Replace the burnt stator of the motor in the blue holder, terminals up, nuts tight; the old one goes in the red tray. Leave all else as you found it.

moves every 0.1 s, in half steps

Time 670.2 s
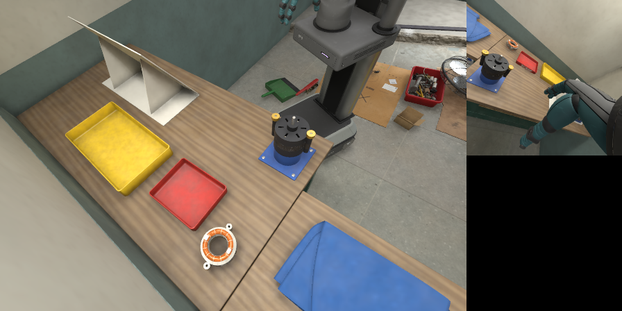C557 R537585403500600500412500453081t513490603i518589604m503590605e590536490

R498500501
B502500505
B508500517
B516500534
B524500550
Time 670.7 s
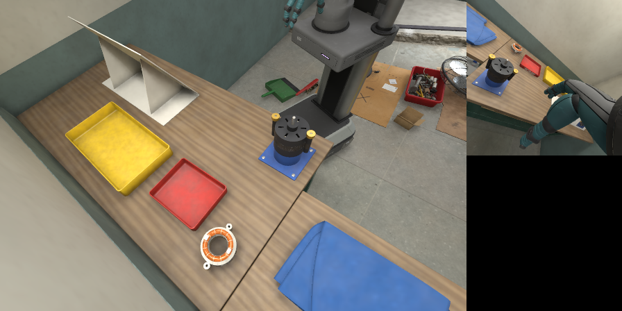C557 R539585397500600500415500447081t513490603i518589604m503590605e588536488

B530500563
B534500572
B535500576
B535501574
B531501566
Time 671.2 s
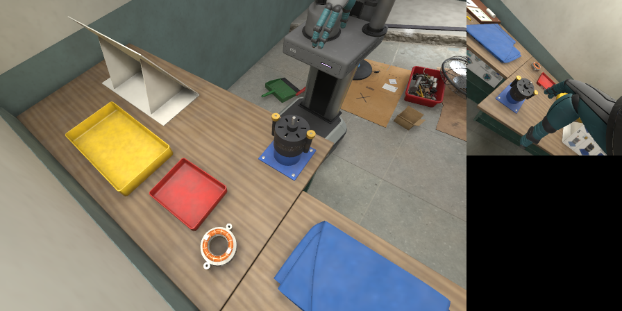C557 R551585376500600500430500428081t513490603i518589604m503590605e577536476

B526500555
B519499540
B511500523
hold
hold
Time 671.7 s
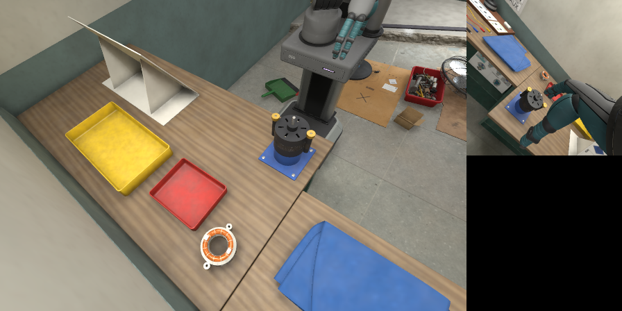C557 R558585368500600500438500422081t513490603i518589604m503590605e573536469

hold
hold
hold
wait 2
R498508501e500510500
R497524499e500524500
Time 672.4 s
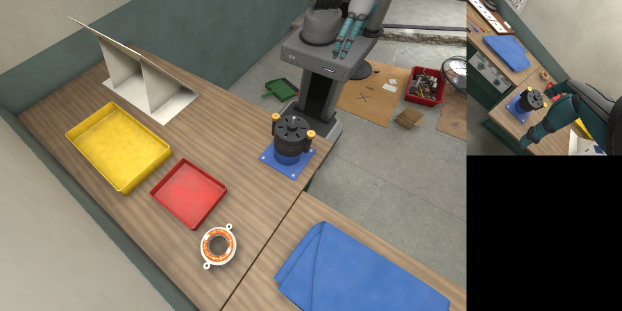C557 R558585368500600500437500422081t513490603i518589604m503590605e573537469

R497542499e500540500
R497556499e500548500
R498562501e500552500
R498558501e500552500
R498554501e500552500
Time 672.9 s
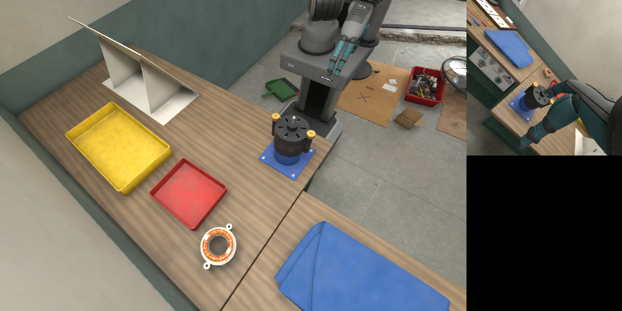C557 R558597368500600500437500422081t513490603i518589604m503590605e573546469

R498552501e500552500
R498552501e500552500
R497550499e500552500
R497548499e500552500
R497546499e500552500
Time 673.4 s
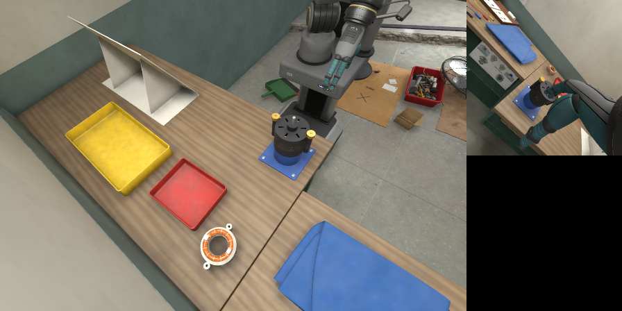C557 R558608368500600500438500422081t513490603i518589604m503590605e573557469

R498536501e500550500
hold
hold
hold
hold
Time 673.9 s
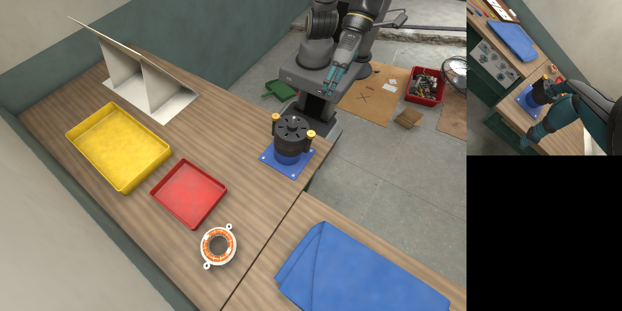C557 R558612368500600500438500422081t513490603i518589604m503590605e573564469

hold
hold
hold
Ri501500500
Rm501500500
Ri502500500m502500500
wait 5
R471496490t500505501i500492501m500494500
R443490478t500511501i500486501m500489500
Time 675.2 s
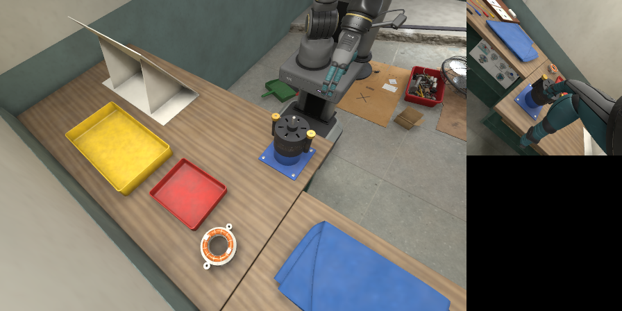C557 R556612367500600500437500422081t513492604i520584605m505587605e573564468

R409486466t500512501i500486501m500488500
R395486461t500513500i500489500m500488500
R382490459t500506500i500496500m500495500
R379494458t500505500i500497500m500495500
R381496457t500505500
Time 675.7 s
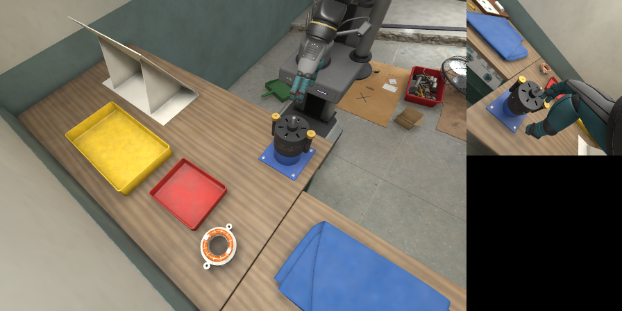C557 R533609358500600501438501422054t513506605i520571606m505574605e569565457

R386498459t501519499i500492500m500491499
R408504467498502501500t500502500i500499500m500498500
R430508477t500497500
R462506488
hold
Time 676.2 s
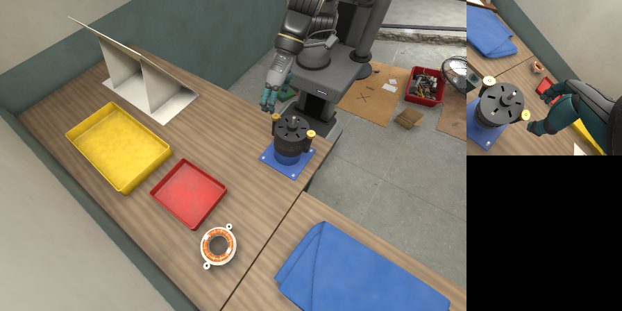C557 R517610352500600500437500423049t513509605i520570606m505571605e564569446

hold
R498500501
hold
R497502502t500503500i500498500m500497500
R491516508t500508500i500492500m500492500
R481532516499498498500t500505500i500498500m500498500
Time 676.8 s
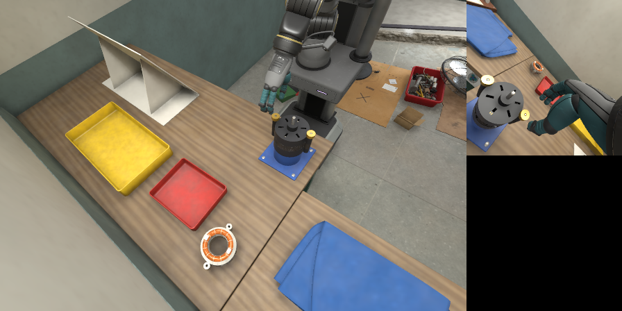C557 R516612353500600500437500423041t513512605i520566606m505566605e563569446

R478548518t501523495i499489498m500489497
R480552517t500502500i500496500m500496500
R487552510t500502500i500495500m500496500
R491544505t500506499i500496500m500497500
R497530502t503528490i499486496m500487496
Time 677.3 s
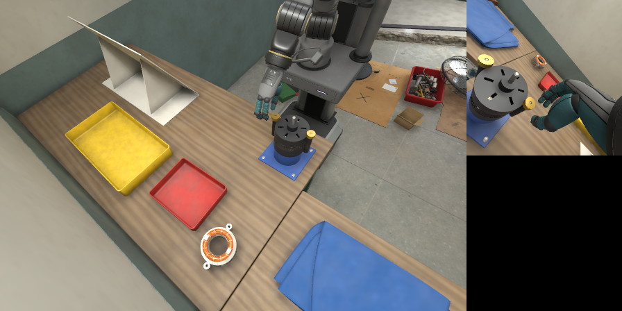C557 R513622355500600499438500422022t513524603i519558605m505559604e563569447

Rt500503500i500497500m500498500
Rt499490503i501504501m500503502
Rt498482505
Rm500503501
R501500502
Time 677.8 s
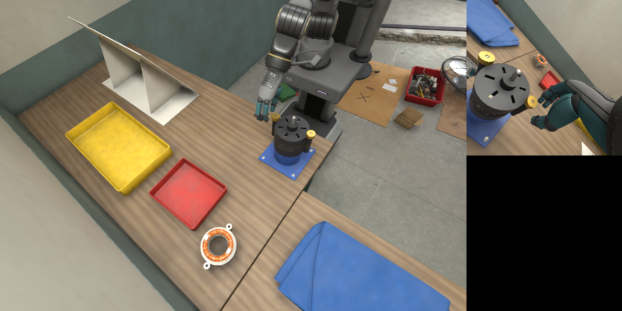C557 R513623355500600499437500422027t512520605i520559605m505560605e563569447

R509500515
R523498526
R533498513
R540498485
R549500461
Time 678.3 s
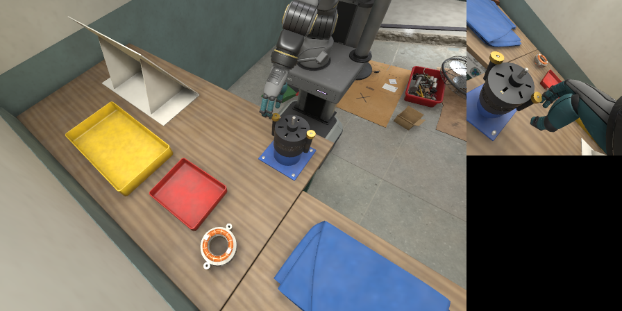C557 R517623357500600499437499423030t512519605i518564606m505559605e565567450

R556500450
R525502441i501491499
R480500440i500494499
R444500466i500499500m500495499
R444500501m500499500
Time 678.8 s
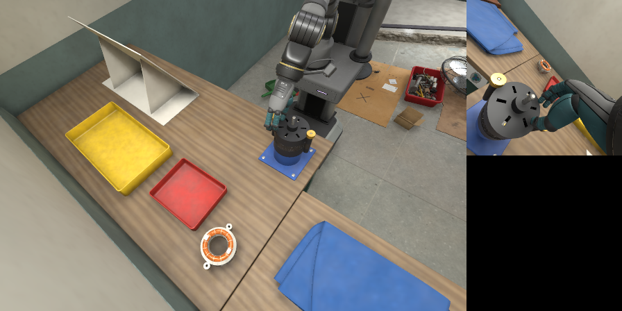C557 R517623346501600500437500422028t513518605i520559605m505560605e563571441

R451498527
R455498538
R479500559t491502500
R509500574t488507499
R543500544t492509499
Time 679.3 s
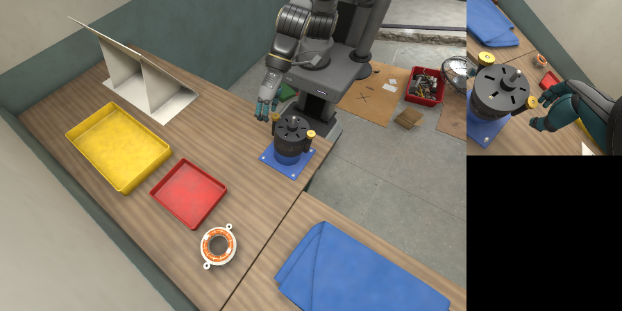C557 R514623357500600499437500422029t512518605i520559606m505560605e563569447

R552498501t499503499
R552500466t501500500
R557500452502498499500t502499500
R522500443i501491499
R480500440i500494499m501493498
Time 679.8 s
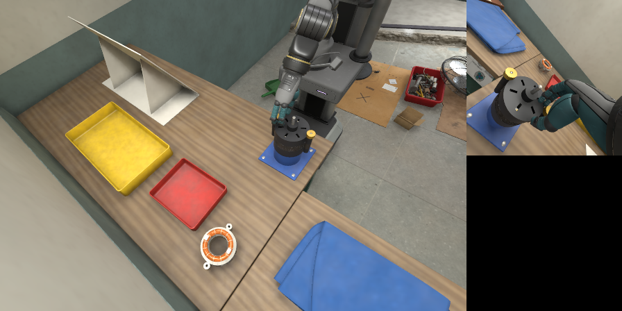C557 R523623350500600500437500422029t512519604i520560605m505562606e565568447

R444500466i500499499
R444500501
R453498526i500501500
R455498538
R479500559t491502500
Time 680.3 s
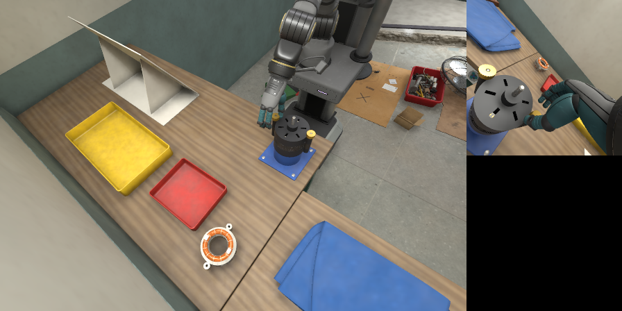C557 R514623350501600500438500422037t522510605i520560605m505559605e561571442

R509498574t490507499
R542500543t492509499
R554498500t499503499
R553500468t500501500
R557500452t501499500
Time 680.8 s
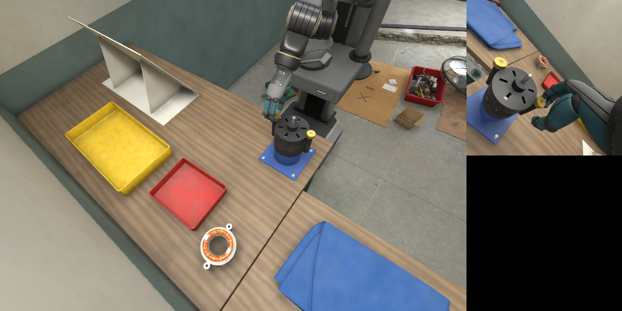C557 R519623355500600500437500423032t512520604i519567606m505562605e564567449

R522500443i501491499
R477500439i500493499m501493499
R444500466i500499500m501495499
R444502501m500499500
R454498528
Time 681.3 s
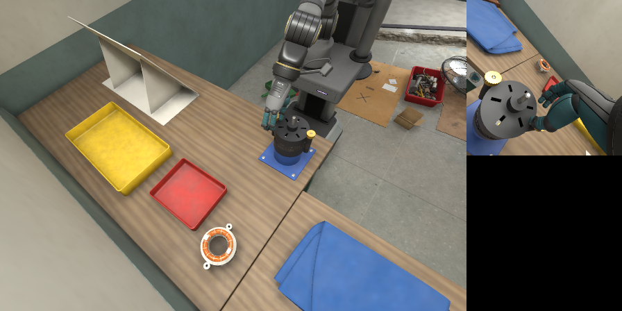C557 R516623347501600500438500422029t518518604i520559605m506559605e561572441

R455498538t497501500
R479500559t491502500
R509500574t490506500
R543500544t492508499
R552498501t499503499
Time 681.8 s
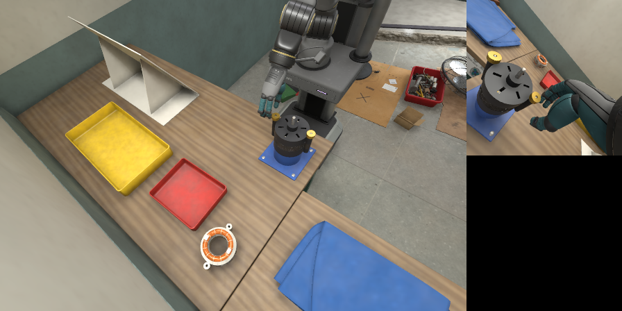C557 R516623358500600499437499422029t512519604i520561605m505559605e564567450

R552500466t500501500
R556500453
R523500442i501491499
R480500440i500493499
R446500465i500498500m501494499
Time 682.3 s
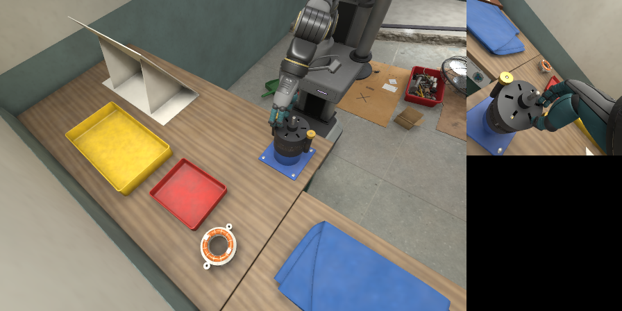C557 R520623347500600500437500422027t512519605i520558605m505560605e563570444

R444500501i500501500m500499500
R453498526
R455498538
R479500559t491502499
R509498574
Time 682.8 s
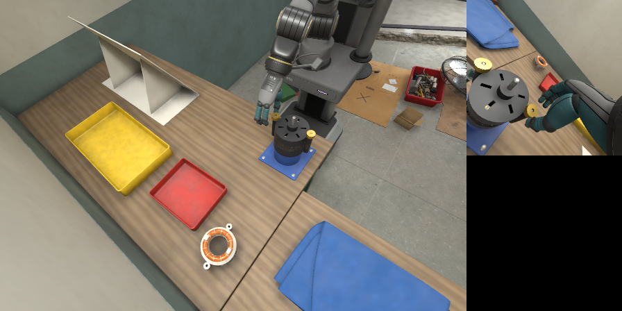C557 R513623353500600500437500422032t515515605i520560605m505560605e561570444

R540500544t491508499
R552498501t499502500
R553500468
R556500453i501497500
R522500443t501500500i501491500
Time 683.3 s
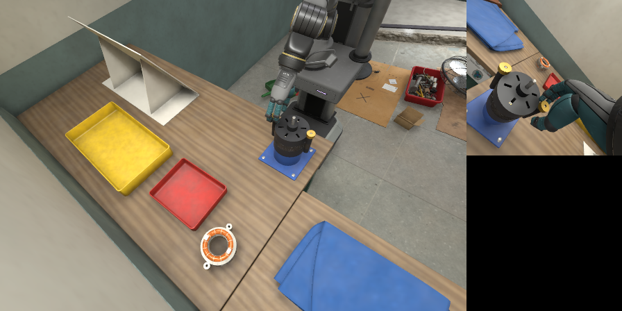C557 R522622352500600500437500422033t512519604i520562605m504567607e564568449

R477500439i501493500
R446500465i500498500m501494499
R444502501m500498500
R454498528i500501500
R455498538i500501500m500501500
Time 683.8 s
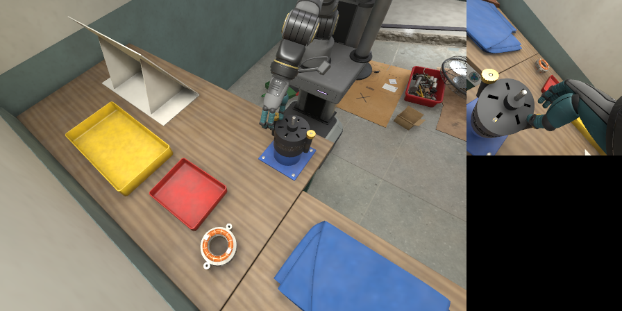C557 R515622348501600500438500422030t523516605i520559605m505559606e561571442

R479498559t491502500
R509500574
R543500544t492509499
R552500501t499503500
R555500467t501500500
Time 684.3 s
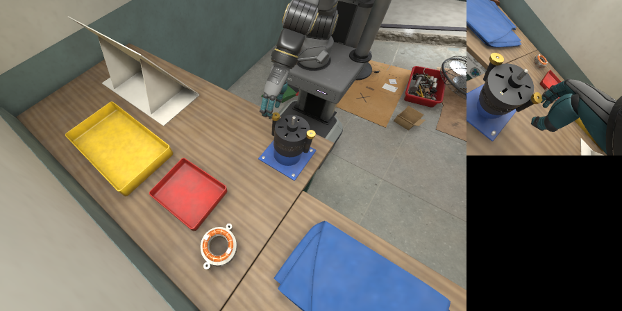C557 R517622357500600500437500422030t511520605i518564606m505560605e564567451

R556500453
R523500442i501491499
R477500439i501494499m501492499
R444500466i500499500m500494499
R444500501m500498500
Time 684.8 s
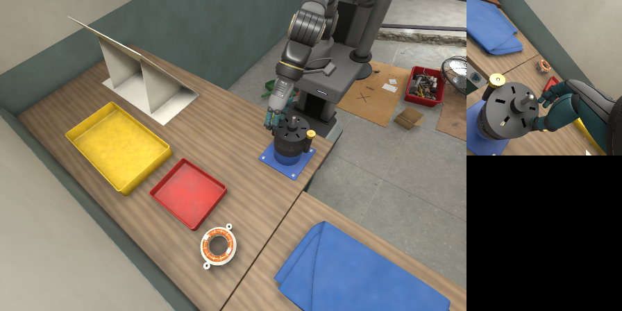C557 R517623346501600500438501422028t513519605i520559605m505559605e561571441

R454498528i500501500
R454498537m500501500
R467498543t491502499
R488500547t490507499
R507500531t491510498
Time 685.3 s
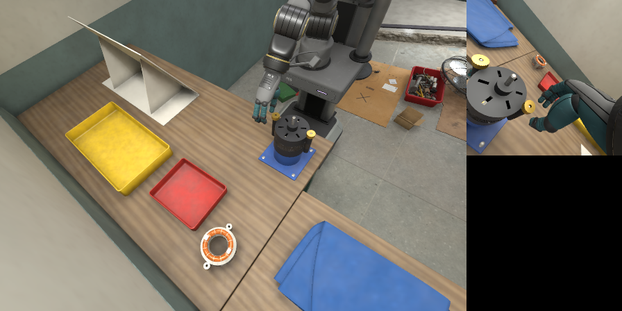C557 R512622354500600500438500422029t513518604i520560605m505560605e560570446

R510500517t498503500
Rt500501500
Rt502499501
hold
R501498502
R509498515
R523500526
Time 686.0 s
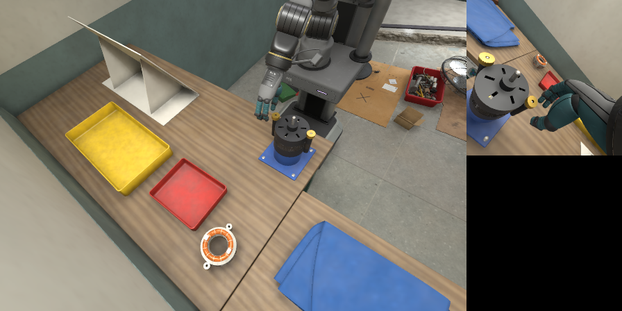C557 R513622356500600500438500422028t512519605i520560605m505560605e562568448

R533500513
R542500484
R550498463
R558498449
R523500442i501491500
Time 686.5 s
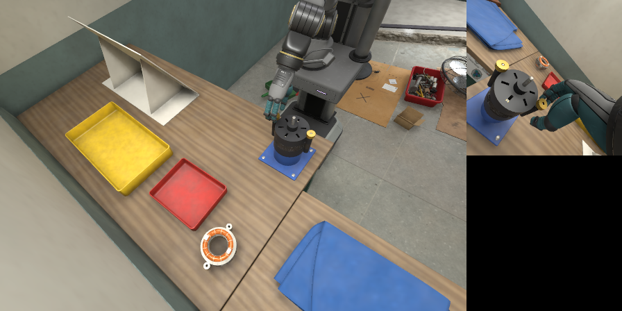C557 R521622354500600500437500423034t512519605i520564606m504567607e564568449

R477500439i500493499m501492498
R444500466i500498500
R444500501i500501500
R454498528
R455498538t497501499i500501500m500501500
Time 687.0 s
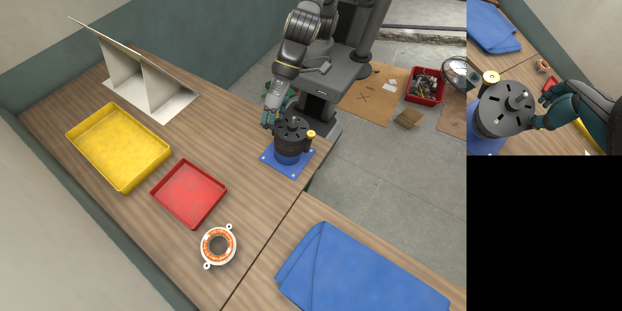C557 R516622348501600500438500422030t520517605i520559605m505559605e560571442

R480500556t492503499
R513500569t490510498
R546500542
R553498503t500502500
R552500466t502500501
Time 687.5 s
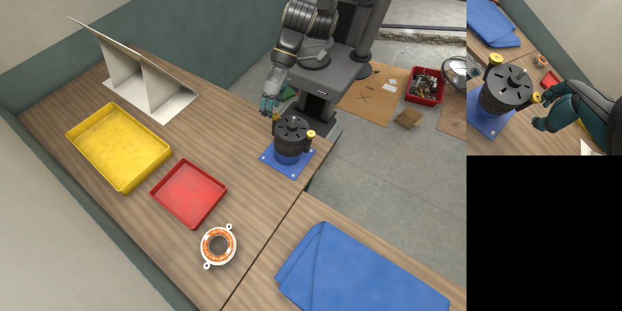C557 R517622358500600500437499422029t511520604i519563606m505560605e563567451

R556500453t502499501
R518500445i501490499m500499500
R473500444m501491499
R442500465i500499500
R444500501m500499500
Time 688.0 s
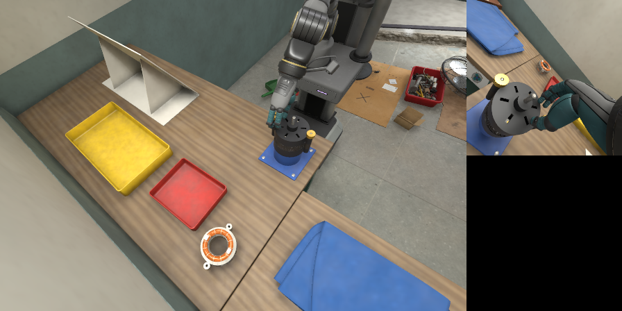C557 R518622346500600500438501422027t513519605i520558605m506559605e561571442

R453498526
R456500540i500501500
R479500559t491503499
R512500570t490509499
R546500542t496506499
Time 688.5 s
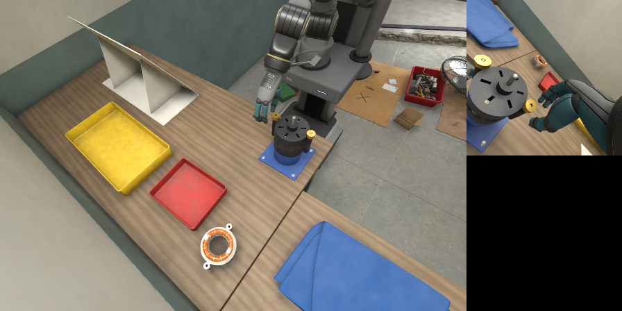C557 R513622355500600500437500422029t512518605i520560605m505559605e561569448

R554498500t500502500
R553500468t501500500
R556500453
R519502446i500490499
R474502441m501491498
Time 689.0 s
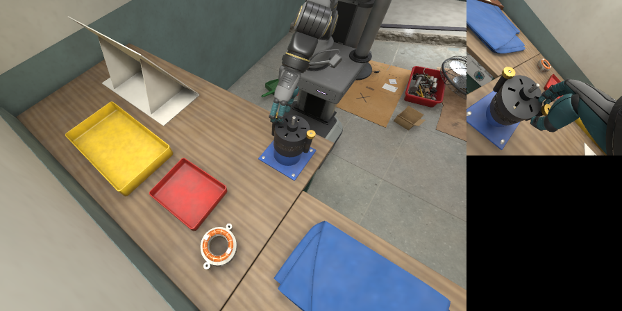C557 R523622351500600500438500422030t513519604i520560605m505563606e563568447

R444500466i500499500
R443500499m500499500
R454498528
R454500537i500501500
R467500543t492502500
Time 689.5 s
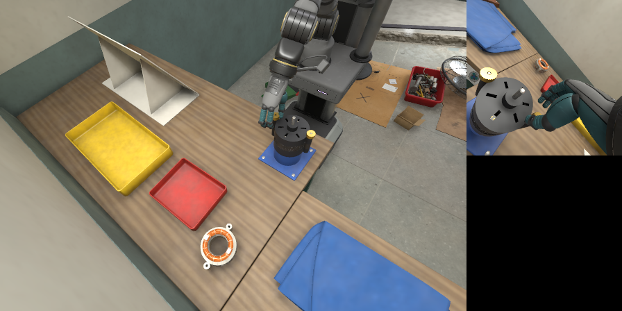C557 R514622349501600500438500422035t522511605i520559605m505559605e559571443

R489500544t490508499
R511500531t495507499
Rt499502500
Rt501500500
hold
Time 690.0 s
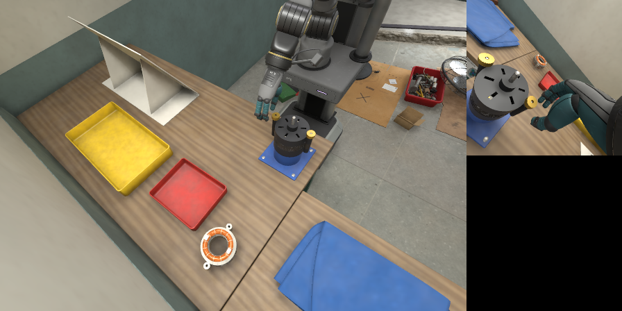C557 R513622355500600500438500422028t512519604i520560605m505559605e561569448

hold
R511500491
R520500483
R524500478
R519500484
hold
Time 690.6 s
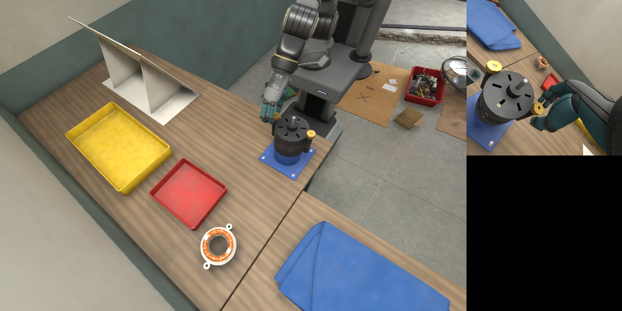C557 R517622352500600500438500422028t513519604i520560605m505559605e561569446

hold
hold
Rt500503500i500497500m500497500
Rt500505500i500495500m500495500
Rm500495500
Rt500504500i500495500m500495500
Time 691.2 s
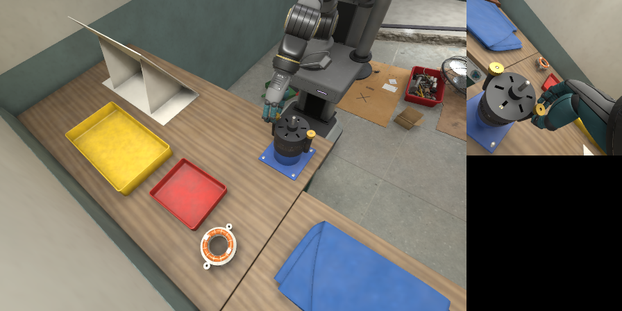C557 R517622352500600500438500422020t513522604i520556605m505555605e562569446

Rt500504500i500495500m500495500
Rt500504500i500495500m500495500
Rt500499500i499500500m500495500
Rt500506499i499497499m500498499
Rt501512496i499494498m500496497
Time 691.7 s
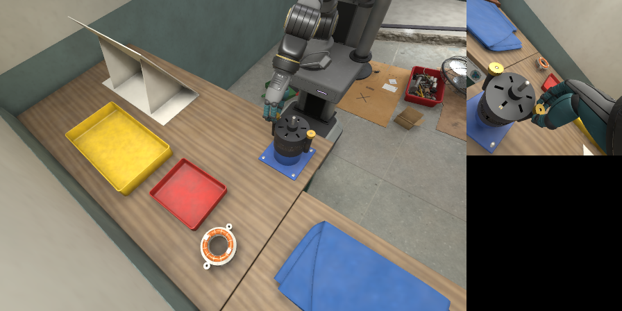C557 R517622352500600500438500422016t513523605i520553606m505551606e561569446

Rt501516495i499493497m500495496
R500500500500496500500t501512496i499494498m500496497
R497498499500484500500t501512497i499493498m499494498
R497498499500468500500
R497498499500456500500
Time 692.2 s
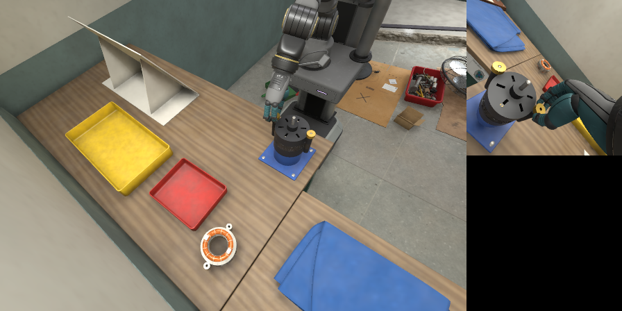C557 R517622352500600500444500417014t513525604i520552605m505551605e561569447

R500498500500450500500t501513496
R500496500499450498500
R498492501499452498500t501514496i499493498
R498490501499458498500
R498486501500466500500i498492498m500494498
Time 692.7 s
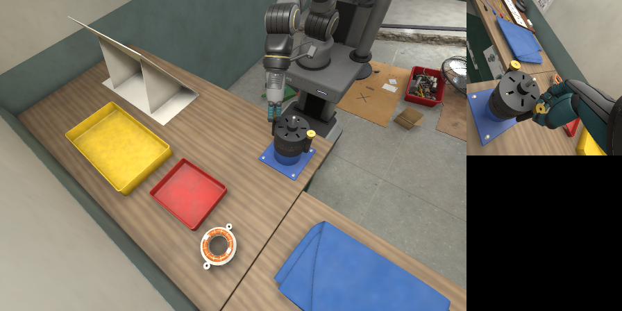C557 R517621352500600500476500403013t513526604i521552605m505551605e556570448

R498478501500480500500
R497472502t501514495i498491497m500493497
R489472509500502500500
R479480520500510500500t501515495
R462494534500518500500
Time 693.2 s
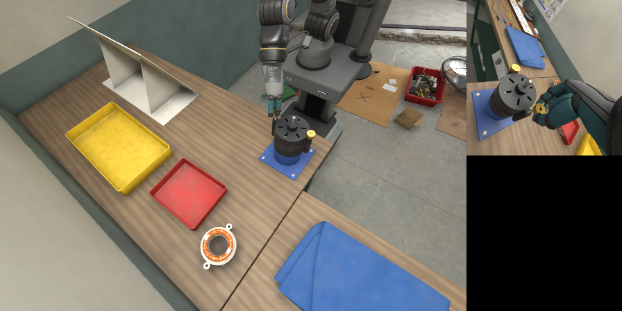C557 R516617353500600500483500401013t512526604i520552605m505550605e555570448

R451510546500526500500
R450544544500534500500t502516495i498491497
R457574537500538500500
R470604527500540500500
R476614522500540500500
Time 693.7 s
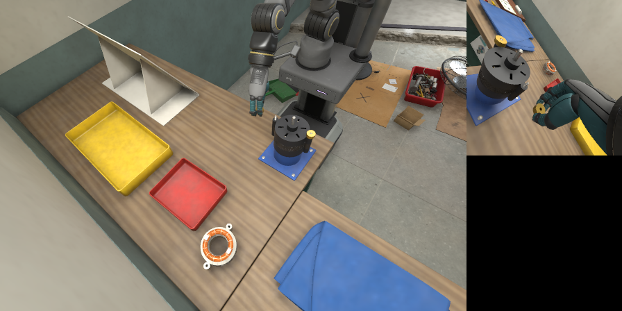C557 R507627361500600500460500408013t512526604i520552605m505550605e557568451

R481614519500540500500
R484604516500536500500
R487582513501528502500
R491556508501520502500
R493530504
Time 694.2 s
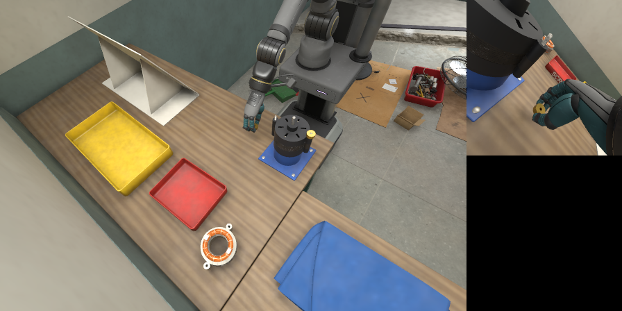C557 R503648364500600500439500421013t512526604i520552605m505550605e557570447

hold
hold
hold
R500512500
R500526500
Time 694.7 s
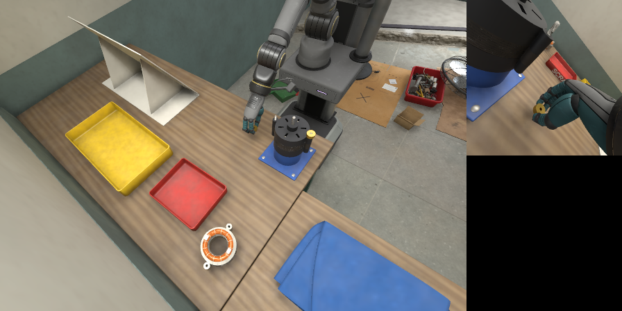C557 R503650364500600500438500422013t512526604i520552605m505550605e557570446

R500538500
R498536501
R498528501
R498520501t501512497i499493498m500495498
R500512500t500504499i500498499m500498499
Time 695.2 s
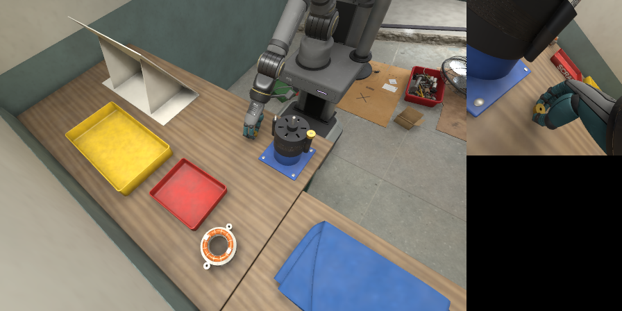C557 R503657364500600500438500422013t512525604i520552606m505550605e555572444

Rt500499500i500501500m500501500
Rt500499500i500502500
Rt500499500i500502500m500502500
Rt500498500i500502500m500502500
Rt500494500i500506500m500507500
Rt500492500i500507500m500509500
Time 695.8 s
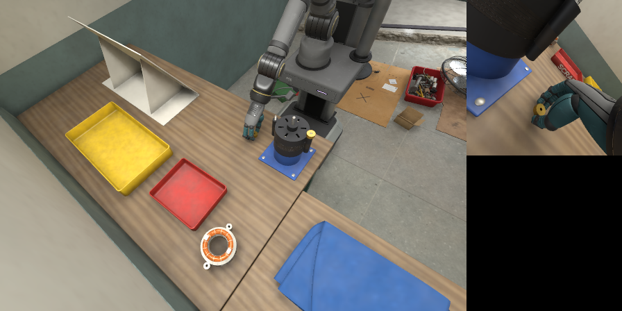C557 R503657364500600500438500422024t512520605i520557606m505556605e555572443

Rt501495500
hold
hold
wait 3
R500466500
R502428499t500502500i499498500m501498500
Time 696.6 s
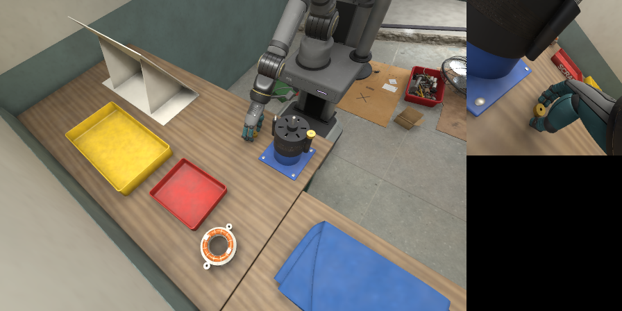C557 R503656364500600500438500422032t513517605i521561606m505562605e555572444

R508388493t500506499i499497499m500498499
R513372490t500502500i500498500m500498500
R517364485m500499500
R517360485
R523362479
